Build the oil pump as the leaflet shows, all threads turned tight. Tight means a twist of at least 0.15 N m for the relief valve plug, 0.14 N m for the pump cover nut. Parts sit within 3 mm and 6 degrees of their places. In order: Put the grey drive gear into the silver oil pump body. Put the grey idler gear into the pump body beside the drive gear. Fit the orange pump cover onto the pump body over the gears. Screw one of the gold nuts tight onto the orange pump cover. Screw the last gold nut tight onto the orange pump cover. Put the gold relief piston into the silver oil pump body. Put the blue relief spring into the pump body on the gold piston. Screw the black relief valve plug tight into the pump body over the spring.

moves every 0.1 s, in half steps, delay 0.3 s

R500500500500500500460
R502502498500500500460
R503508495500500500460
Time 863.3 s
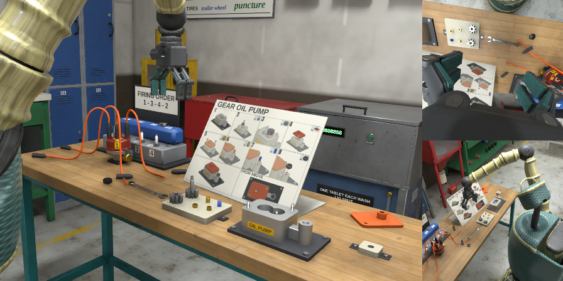C514 R471540545500600501434499575112e468430435

R508524488500498500500
R517546479500494500460
R525566469500492500466
R532580462500492500500e538522498
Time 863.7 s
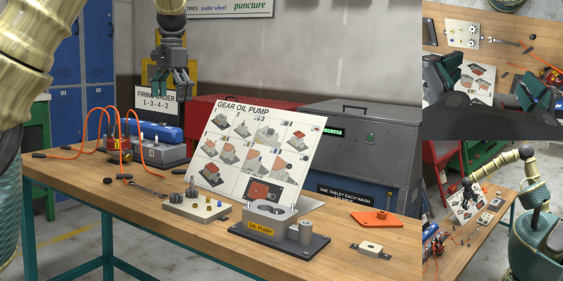C514 R472541544500600501433499575104e468430435

R534586460500492500500e540526497
R534586460500492500500e538526500
R533586458500490498500e537528504
R534584460500490498500
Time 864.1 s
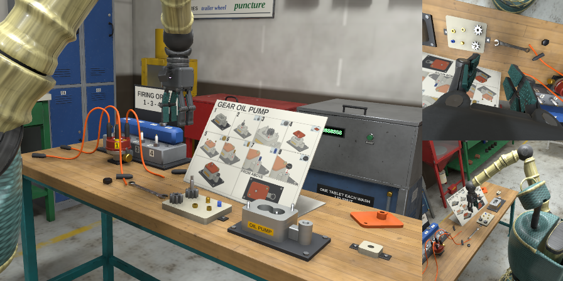C514 R479559536499600501429499570060e476435435

R530578462500492500500
R527570467498492500500
R518548477
R508526488500498498500
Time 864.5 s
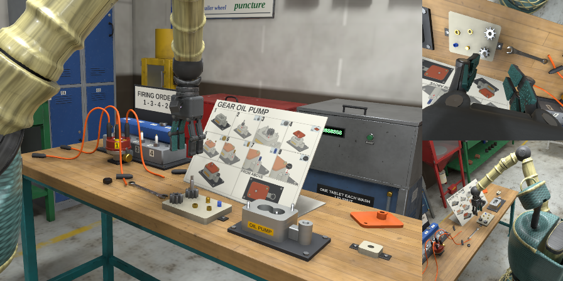C514 R486577527499600501424499565060e484441435

R503510493
hold
hold
hold
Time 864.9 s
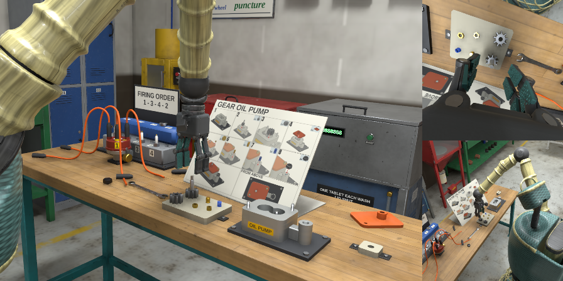C514 R489585524500600500423500563060e486443437

hold
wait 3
R498506502500500500472
R500516502e511512504
R500532500e515518514
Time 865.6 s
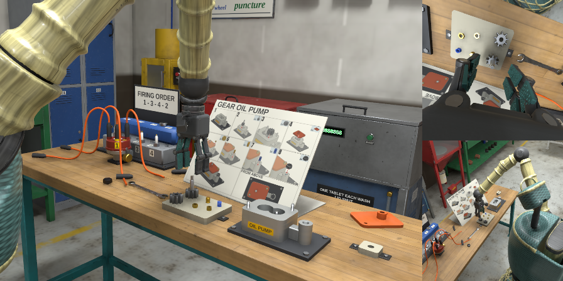C514 R489585524500600500423500563060e486443437

R502542500500498502500e512518522
R500536500e506514523
R500522500e504508513
R500508500e501502506
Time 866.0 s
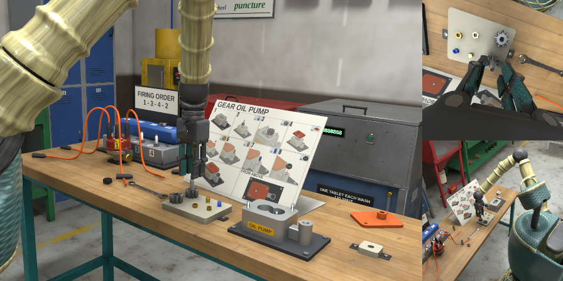C514 R489589524500600500422500563032e488445438

R500504500e500502502
hold
R498500500500500500468
hold
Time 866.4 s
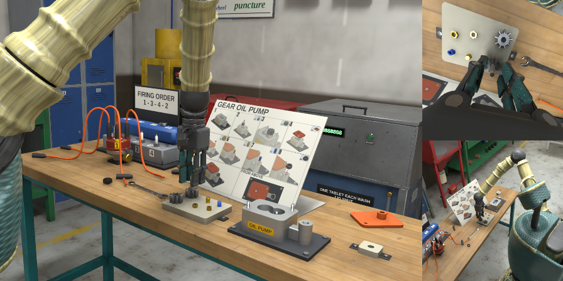C514 R489594524499600500422499563032e489448442

hold
R500500500
hold
hold
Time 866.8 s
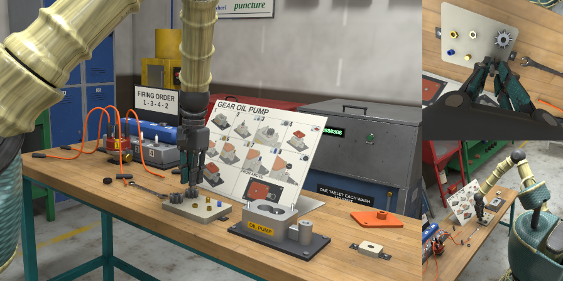C514 R489594524499600500422499563005e489448442

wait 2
R500494500
R500484500
R503462495
R512442488e498480450
R531430470e503480424
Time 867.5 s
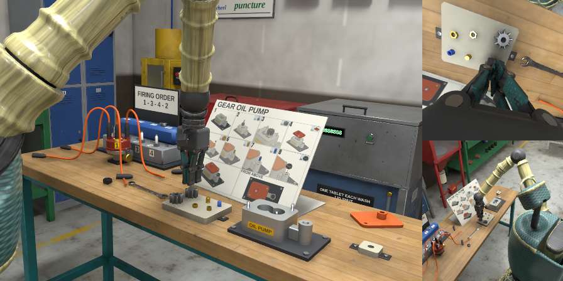C514 R489593524499600500422499563005e489447441

R552432450500502500500e509484407
R568450434e516496402
R579472426500502500500e520506405
R582488423e522514415
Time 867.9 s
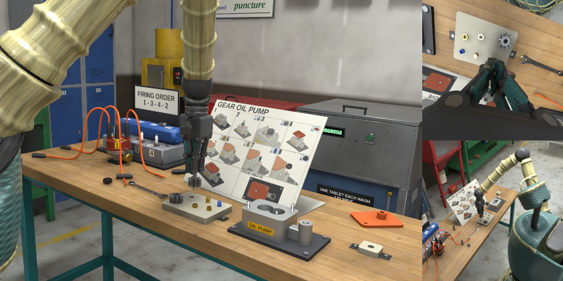C514 R494581519499600501422499563005e489443426

R582496423498502498500e521516421
R582500421e519520424
R582500421e518522426
R578500424500502500500e515522431
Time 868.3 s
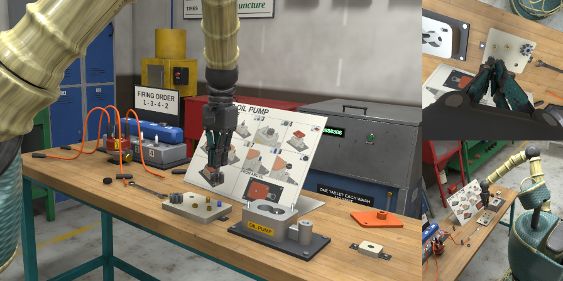C514 R512576503499600501423499564005e494446406

R573502431e512520439
R554512450e512520461
R535522468e513518484
R516524485e510510498
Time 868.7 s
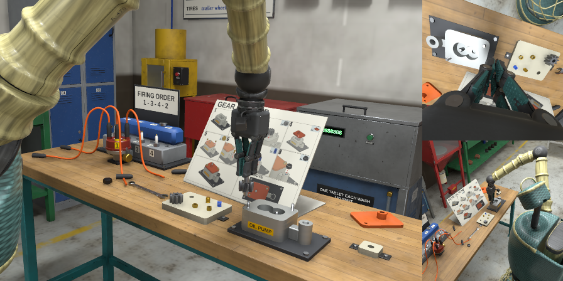C514 R529576486499600501424498565005e498451390

R504518497e507506505
R498508500
hold
R500498500
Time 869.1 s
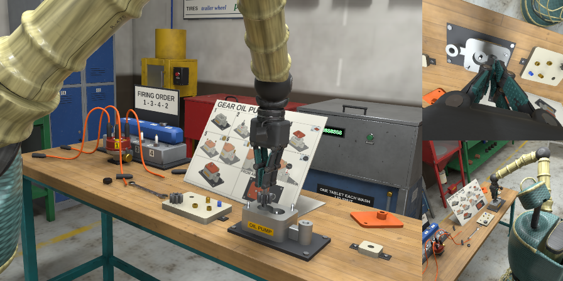C514 R536580480499600501424499565005e500454388

R500500500
hold
hold
hold
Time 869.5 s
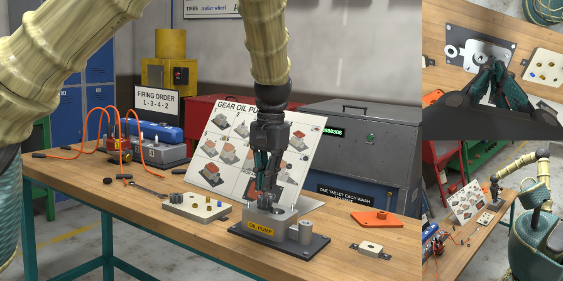C514 R536581480500600501424499565005e500454388

hold
R502500500500502498500
R502504500
R500506500
R500508500
R500508500
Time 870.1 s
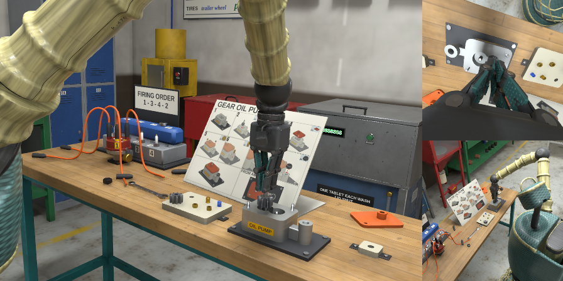C514 R536582480500600501424500566005e500454389

R500508500
R498508500
R498508500
R500508500
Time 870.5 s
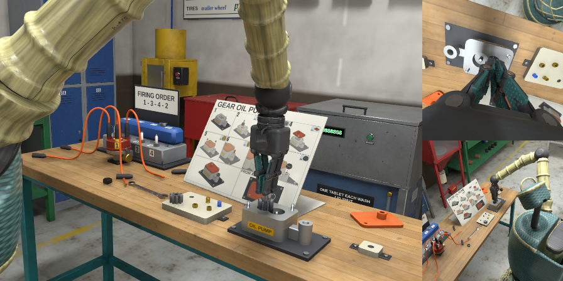C514 R536583480500600500424500566005e501454390

R500508500
R498508500
R500508500
R500508500
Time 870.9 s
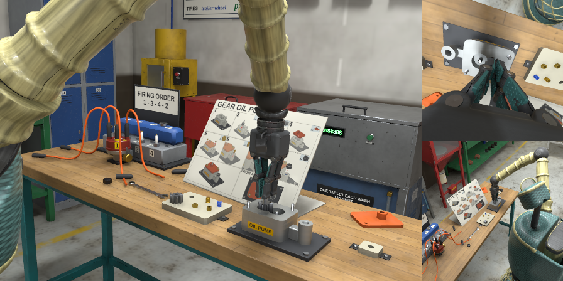C514 R536586480500600501424500566005e501455391

R498506500
hold
R498502502500500500520
hold
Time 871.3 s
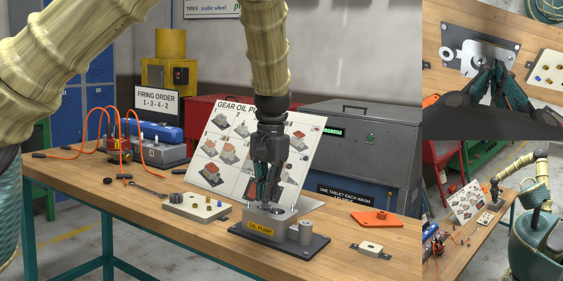C514 R536588480500600501424500565005e502455392

hold
R500500500
hold
hold
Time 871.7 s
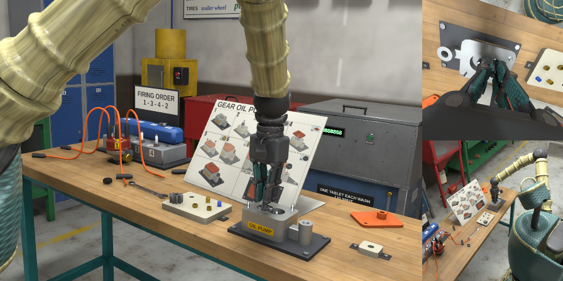C514 R536589480500600501424500565026e502456392

R500490500
R498478500e495498485
R494460503500504500500
R487450506500510500540
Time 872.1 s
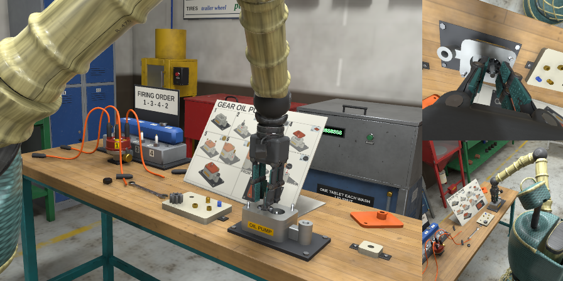C514 R536588480500600501424500566026e502455392

R461460523500526500540
R434478540500544500540e462452551
R410498554500558500540e453444583
R397512560500570500539e442442609
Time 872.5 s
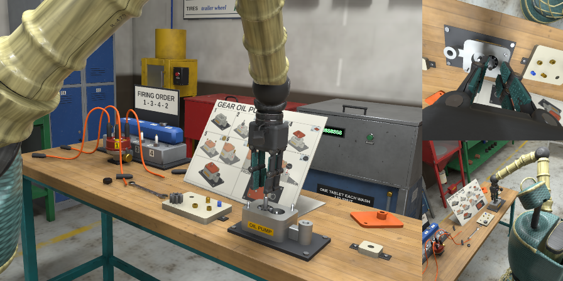C514 R533579482500600501431499573040e497450391

R391524563500576500500
R389530566500576502500
R391532565500574502500
R391534563500574502500e417474632
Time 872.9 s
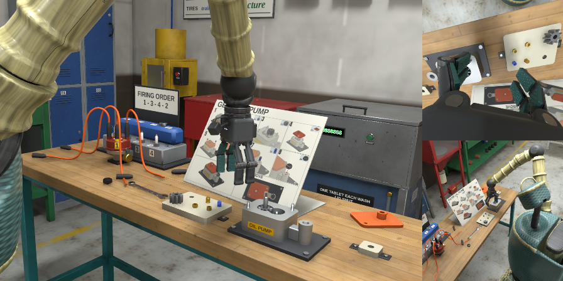C514 R514581493501600501468500595101e489441407

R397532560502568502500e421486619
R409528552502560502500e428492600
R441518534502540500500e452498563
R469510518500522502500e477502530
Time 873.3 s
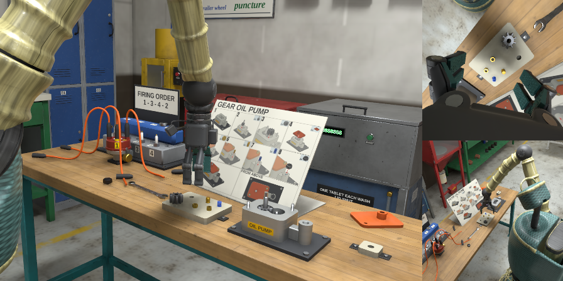C514 R488589508500600500529500596104e465431444

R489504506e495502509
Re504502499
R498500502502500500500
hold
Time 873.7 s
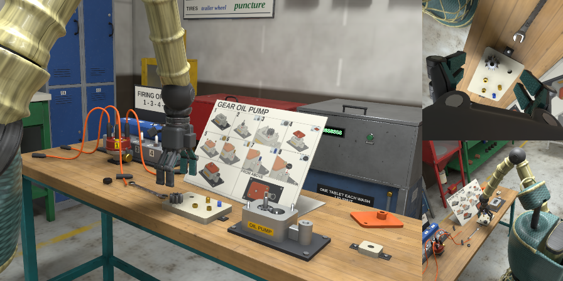C514 R479591513500600500548500588104e458431453

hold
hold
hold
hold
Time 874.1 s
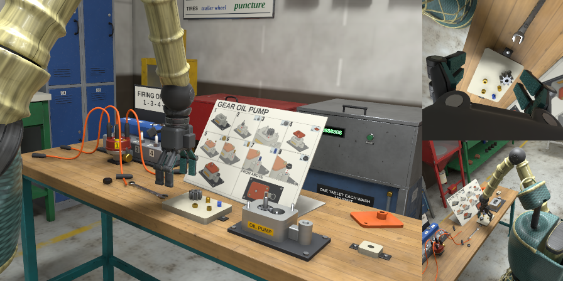C514 R479592513500600501548499588104e458431454

R509494505500496500500
R522492512500492500500
R545498527500486500500
R561504536498480500500e555530501
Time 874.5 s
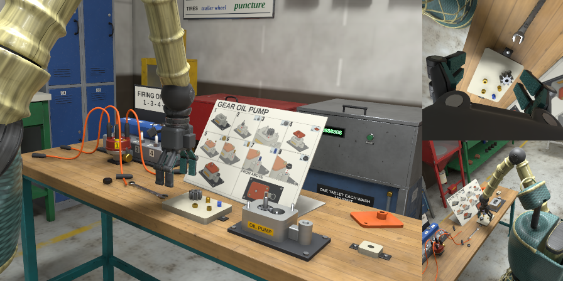C514 R479591513500600501548499588104e458431454

R552506530498482500500
R531506517500490500500
R512500508
R503498504502498498500
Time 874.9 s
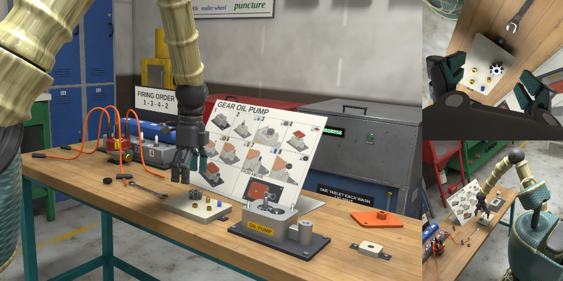C514 R491592520499600500536500593104e468436453

hold
hold
hold
hold
